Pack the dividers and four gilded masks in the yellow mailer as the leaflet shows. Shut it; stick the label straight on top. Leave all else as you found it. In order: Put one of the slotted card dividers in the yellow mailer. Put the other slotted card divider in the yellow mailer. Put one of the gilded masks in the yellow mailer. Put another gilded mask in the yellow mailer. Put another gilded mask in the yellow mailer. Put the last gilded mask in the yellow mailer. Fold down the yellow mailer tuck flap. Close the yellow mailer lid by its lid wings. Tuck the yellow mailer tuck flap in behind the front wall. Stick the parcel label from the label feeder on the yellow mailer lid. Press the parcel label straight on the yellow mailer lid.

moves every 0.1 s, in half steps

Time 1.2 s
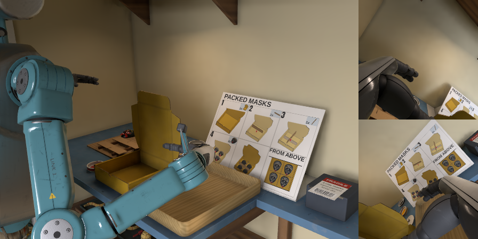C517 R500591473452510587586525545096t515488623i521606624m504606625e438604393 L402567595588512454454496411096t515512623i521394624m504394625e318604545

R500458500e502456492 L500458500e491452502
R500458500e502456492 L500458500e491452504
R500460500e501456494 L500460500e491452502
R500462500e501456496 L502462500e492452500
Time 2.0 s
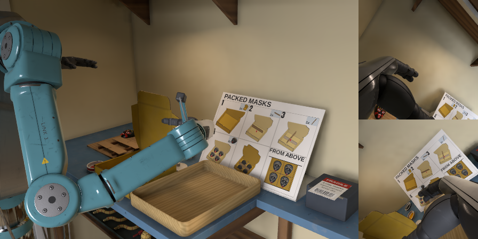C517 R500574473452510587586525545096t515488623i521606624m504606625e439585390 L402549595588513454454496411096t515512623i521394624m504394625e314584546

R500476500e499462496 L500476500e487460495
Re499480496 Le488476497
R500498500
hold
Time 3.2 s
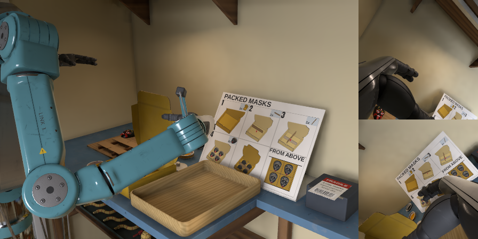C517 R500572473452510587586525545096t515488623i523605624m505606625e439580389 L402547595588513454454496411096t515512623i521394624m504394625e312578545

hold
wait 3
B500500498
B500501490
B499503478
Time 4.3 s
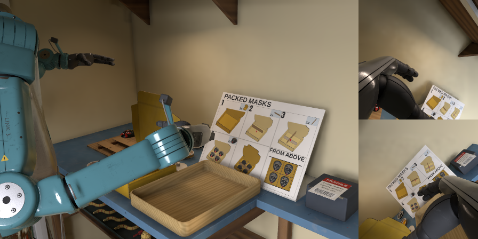C517 R498572453467510594592525529096t515488623i523606624m506606625e425580382 L423547590578513439439496421096t515512623i521394624m504394625e323578555

B498508429
B498509426
B499509426
B499509427
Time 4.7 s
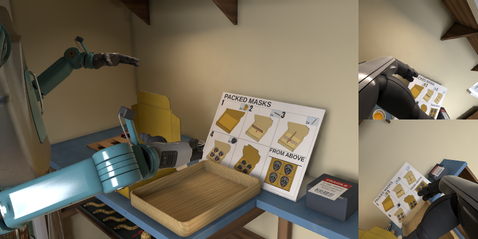C517 R489572428489510599596525508096t515488623i523606624m506606625e403580375 L447547578563513423423496437096t515512623i521394624m504394625e342578567

B499508431
B498508438
B498507447
B499505457
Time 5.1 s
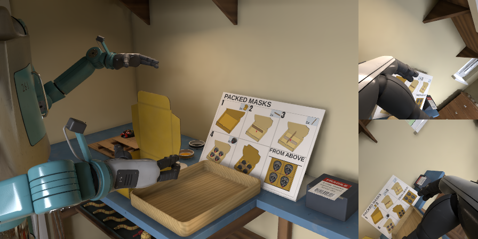C517 R478572409507510599596525490096t515488623i523606624m506606625e383580373 L464547565548513413413496452096t515512623i521394624m504394625e359578573

B500503468
B500502481
hold
hold
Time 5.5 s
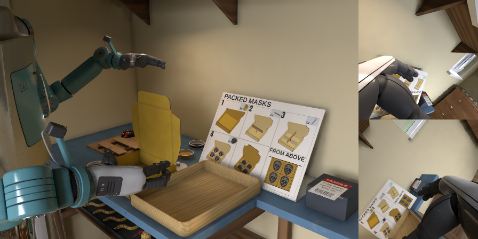C517 R475572405512510599596525486096t515488623i523606624m506606625e376580373 L468547561543513411410496456096t515512623i521394624m504394625e366578574

hold
hold
hold
hold
R497508530495492497500t500503501i501493501m500496500 L460508515510498509500t500497501i500503501m500504500
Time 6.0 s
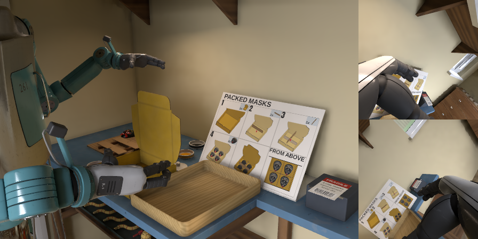C517 R475572405512510599596525486096t515488623i523606624m506606625e377580373 L468547561544513411411496456096t515512623i521394624m504394625e366578574

R496516561490484491500t500509501i501488501m500491500 L421516529523498518500t500491501i500509501m500509500
R493518576488480489500t500511501i500486501m500488500 L403522537528498521500t500488501i500511501m500512500
R493518576488480491500t500511500i500488500m500488500 L405524538528498521500t500488500i500512500m500512500
R495520575488480491500t500511500i500489500m500488500 L409528537528498523500t500489500i500511500m500512500
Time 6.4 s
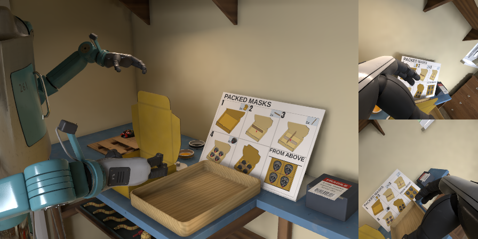C517 R474576419500518598598519496078t515499624i524590626m506594625e379581376 L450552568543534416413492452079t515500624i521407626m504406625e350573577

R495522575488480491500t500512500i500489500m501488500 L413532538528498523500t500488500i500511500m500512500
R493520574488480491500t500513500i500489500m501488500 L417536540530496523500t500494500i500502500m500502500
R493520574486480491500t500512500i500488500m500488500 L423542542530498523500t501483499i500509500m500504500
R495518575486480489500t500511500i500495500m500488500 L430548544530498523500t500497500i500503500m500504500
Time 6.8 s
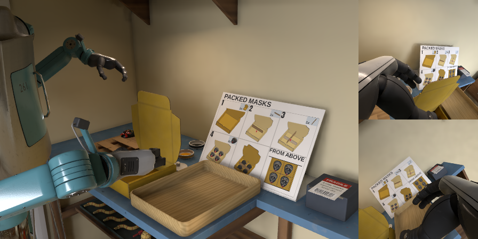C517 R472581435487527595599512510049t515514624i524576626m507579625e384583378 L433561577537557427416488448058t515488624i521415626m504414625e336568576

R495520575488480491500t500510500i500494500m500495500 L441554544530498523500t500492499i500507499
R493520574488480491500t500502500m500495500 L451560544529496525500t499505500i500499500m500502500
R493520576488480491500t500503500 L457566544529496525500i500499500
R495518577488480491500i500498500e534510530 L467574546530496523500
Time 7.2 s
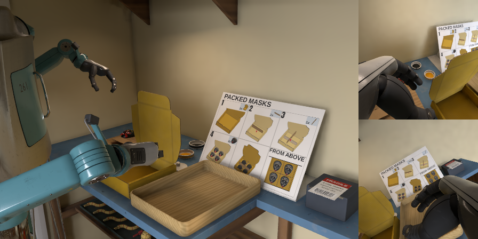C517 R470585450476537590597507523035t515521624i524571626m506572625e390585382 L421574587527576442419485443052t515486624i521419625m504419625e329565574

R495520575488482491500t500508499i499496499m500496499 L475578548528498523500t500502500
R495520577486482491500t500501500i500499500m500499500 L483582547528498523500
R493518576486480489500i500501500 L487588546530496523500
R493518576488480489500t500498500 L494590546530496521500
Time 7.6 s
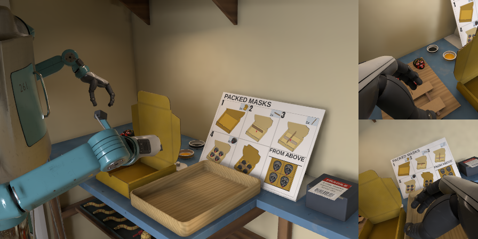C517 R468590466467547582593503537030t515524624i524569625m506569625e398586389 L417592597515590459423484438054t515488624i521419625m504418625e327563573

R493520574488480491500m500501500 L499590547528496521500
R493520576488480491500 L503592548528496521500
R494518570488482491500 L504586544527496518500
R496510546493490494500 L502554525518498512500
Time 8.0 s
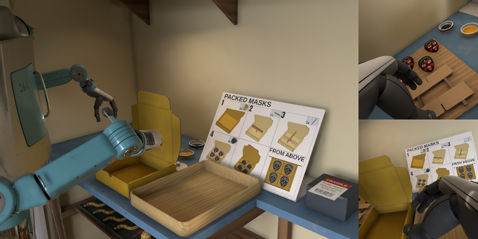C517 R466594482459556572587500550032t515523624i524570625m507570625e406586397 L416611608501597478427486433054t515488624i521419625m504418625e330565575

L500518508
hold
R500500498500500500500
hold
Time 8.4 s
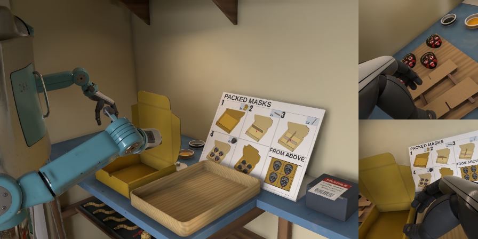C517 R466595484458557571586500551032t515523624i524570625m507570625e407586398 L416613609499598481427486433054t515488624i521419625m504418625e331565575

L500518500503500495500t500499500m500501500
L500546498511502486500
L499568496517502479500
L499576496522502476500
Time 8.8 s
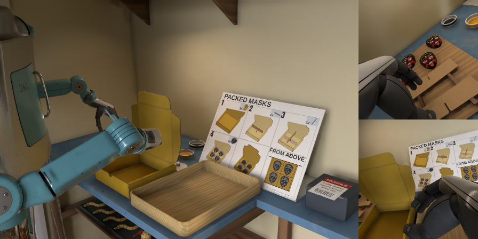C517 R466595484458557571586500551032t515523624i524570625m507570625e407586398 L417622609507599487426497433053t515487624i521419625m504419625e329569568

L498574498519500478500
L498568498514500483500
L500560498509500490500
L500552498
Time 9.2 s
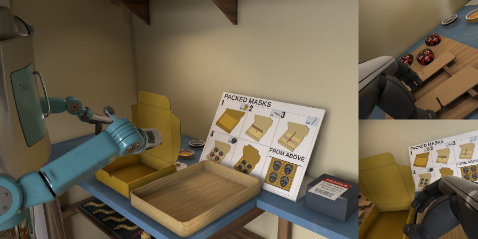C517 R466595484458557571586500551032t515523624i524570625m507570625e407586398 L417636609519598498426513434053t515487624i521419625m504419625e329575559

L500536500
L500516500
hold
hold
L500502500t500497500i500503500m500503500
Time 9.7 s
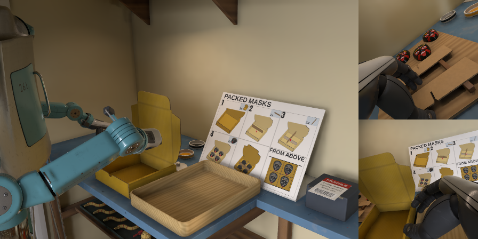C517 R466595484458557571586500551032t515523624i524570625m507570625e407586398 L417641609520598498426514434053t515487624i521419625m504419625e330576558

Lt500492500i500508500m500509500
Lt500488500i500512500m500512500
Lt500489500i500511500m500507500
Lt500502500i500506500m500501500
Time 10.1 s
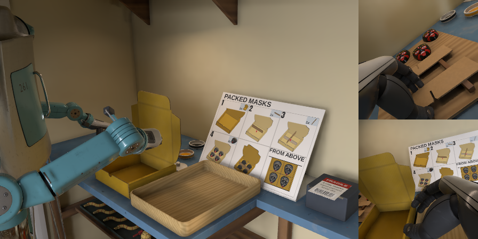C517 R466595484458557571586500551032t515523624i524570625m507570625e407586398 L417641609520598498426514434038t515481625i521428626m504428626e330576558

Lt500497499i500502499m500502499
Lt501492498i500504498m500503498
Lt501485497i500506498m500504498
L500500500t501487498m500504499
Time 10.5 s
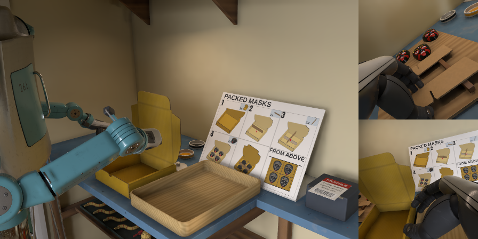C517 R466595484458557571586500551032t515523624i524570625m507570625e407586398 L417641609520598498426514434033t515477623i521430625m504430624e330576558

Lt501490499i500507499m500504500
Lt500495499i500506499m500504500
Lt499506502i500497501m500500501
Lt499504502i500497502
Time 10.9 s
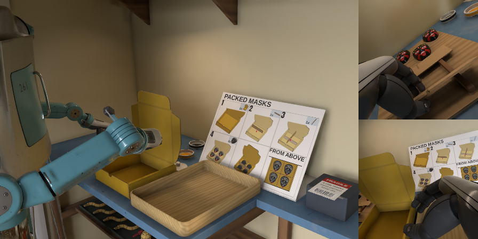C517 R466595484458557571586500551032t515523624i524570625m507570625e407586398 L417641609520598498426514434018t516468622i521437624m504434624e330576558

Lt500499500i500500501m500501500
Lt500502501i500499501m500500501
hold
Lm500499500
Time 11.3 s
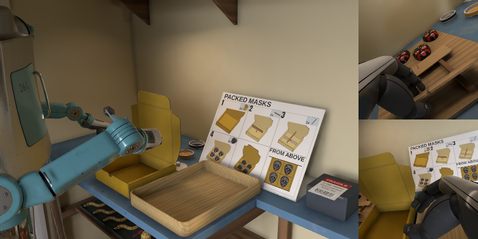C517 R466595484458557571586500551032t515523624i524570625m507570625e407586398 L417641609520598498426514434024t515472624i521434626m504433626e330576558

Li500499500
Lt500499500i500502500m500502500
L500492500497500503500t500494500i500506500m500505500
L502484500491500510500
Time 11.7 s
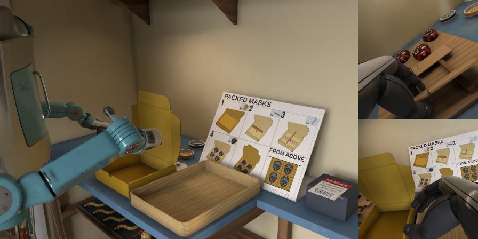C517 R466595484458557571586500551032t515523624i524570625m507570625e407586398 L417640609519598498426512434022t515472624i521435626m504435625e330576558

L503478503487500513500t500495500i500506500m500505500
L503476503487500513500t500495500i500507500m500505500
L502482502491500510500t500496500i500506500m500505500
Lt500496500i500507500m500505500
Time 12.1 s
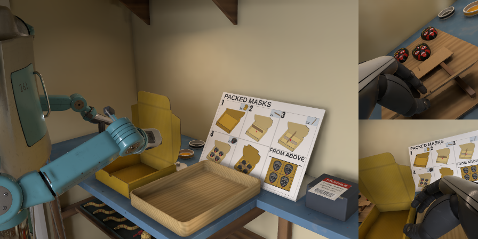C517 R466595484458557571586500551032t515523624i524570625m507570625e407586398 L417636609510599490426501433008t515465625i521443626m504441625e332574564

L500498500t500495500i500506499m500505500
Lt500495500i500505499m500505500
Lt500500499i500502499m500505500
Lt501490496i499507497m500503498
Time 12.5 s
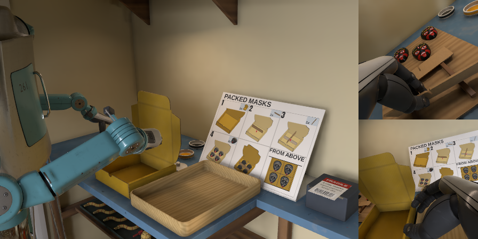C517 R466595484458557571586500551032t515523624i524570625m507570625e407586398 L417636609510599489426500433001t515463625i521448626m504446626e332573564

Lt503477490i498515493m500506495
L500500500t504466483i497522489m501509494
L501476496i498523488
L503444488m501510495
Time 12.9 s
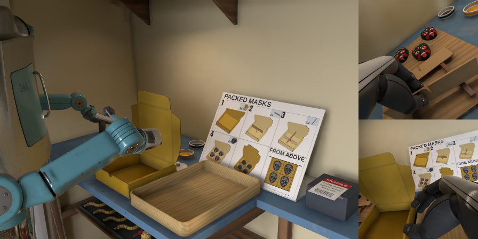C517 R466595484458557571586500551032t515523624i524570625m507570625e407586398 L417634609510599489426500433000t515460623i521449625m505447625e331573564

L506430464
L511438433502500498500
L516454411503500497500
L522466403503500497500
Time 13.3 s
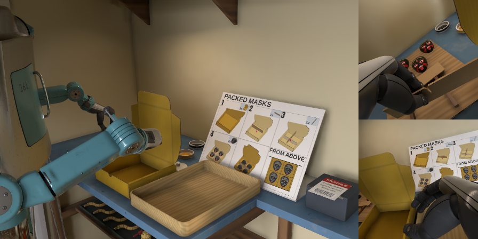C517 R466595484458557571586500551032t515523624i524570625m507570625e407586398 L419621596511599491426502433000t515460623i521449625m505446625e328574558

L527478401503500497500
L531486400503500495500
L537494402503498495500e516524450
L543500403e519516480
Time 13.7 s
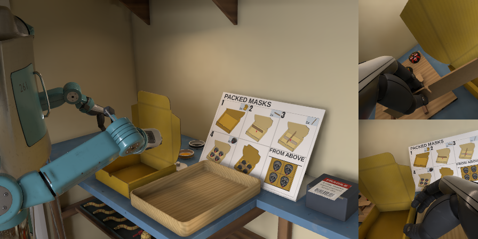C517 R466595484458557571586500551032t515523624i524570625m507570625e407587398 L426618576514599494427506432000t515460623i521449625m505446625e330580546

L550506409501500496500e530518493
L557510413e545524494
L564512416500500498500e558528497
L568512419502500498500e568526497
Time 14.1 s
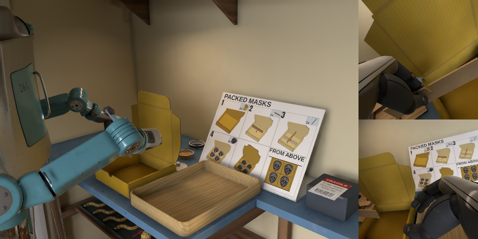C517 R466595484458557571586500551032t515523624i524570625m507570625e407587398 L438619557516599495427508432000t515460623i521449625m505446625e339584544

L569512422e573526496
L569512423500502498500e576522499
L549508446e556514505
L522504476t506469484m499511494e525504506
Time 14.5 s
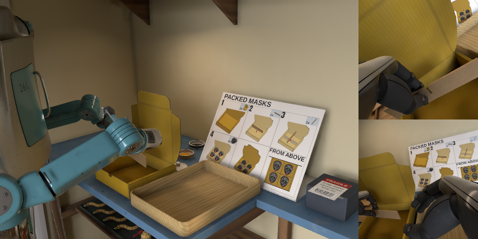C517 R466595484458557571586500551032t515523624i524570625m507570625e407587398 L451622543517598496427510433000t515460623i521449625m505446625e354589544

Le505500503
hold
hold
R501522533495496485500t500503500i500496500m500496500 L498522500498488498500e498500500
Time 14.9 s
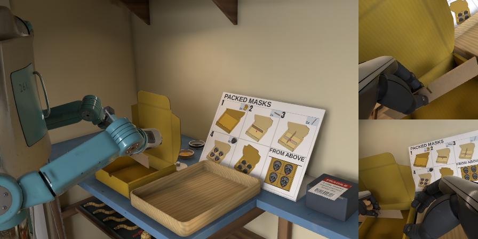C517 R466595484458557571586500551032t515523624i524570625m507570625e407586398 L452622542517598496427510433000t515460623i521449625m503447624e354589544

R501544566491494469500t500509500i500495500m500491500 L496542499497478495500e498500498
R502554582488492464500t500510500i500495500m500495500e518498531 L498550500497484495500e497500495
R502554580488492462500t500504500i500495500m500495500e531490515 L500548500498494498500e497500495
R502556579488492462500t500503500i500495500m500496500e535490516 L500548498e497500497
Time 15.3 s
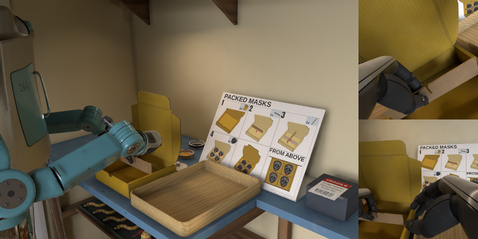C517 R467605499470571564581484556017t515532624i524564626m506564625e411586404 L451631542520598496434511425000t515460623i521449625m503447624e354589543

R501556578488492462500t500502499i500498499m500497499e527492533 L498544498
R500558582488492462500t501511497i499495498m500494498e515496551 L498536500
R498560582490494465500t500499500i500499500m500499500 L500526502
R494564570493496476500t500505498i500496499m500497499 L500514500
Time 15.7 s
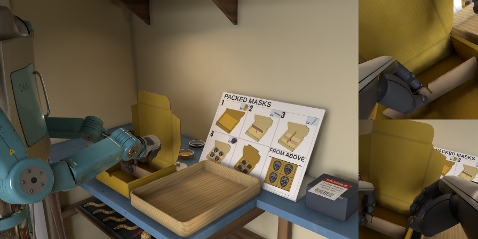C517 R467618515486581556572469562006t516538623i523560624m507558624e415585414 L451639542520598496434511425000t515460623i521449625m503447624e354589543

R491564557497498487500t501510497i499494499m499495498
R490562543t500497501i500501500m500501500
R490560533t500501500i500501500m500499500 L500500500
R494552519t499492503i501504501m500505502
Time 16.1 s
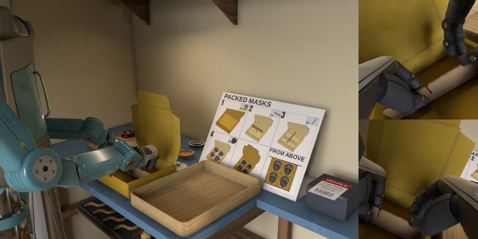C517 R466631525490583555569466564005t516538623i523558624m506557624e416584424 L451640542520598496434511425000t515460623i521449625m503447624e354589543

R498542508i501502501
R500526500m500503501
R500510498
Rt500499500
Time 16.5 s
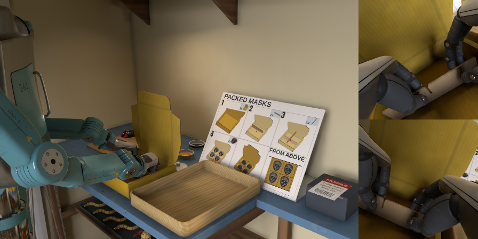C517 R465637526490583555569466563011t515534624i524560625m506560625e419582426 L451640542520598496434511425000t515460623i521449625m503447624e354589543

hold
Lt505469484i497523488
Lt502483494i499512495m501505498
L502498500t501500500i500501500m500501500
Lt500501500i499499500m500499500
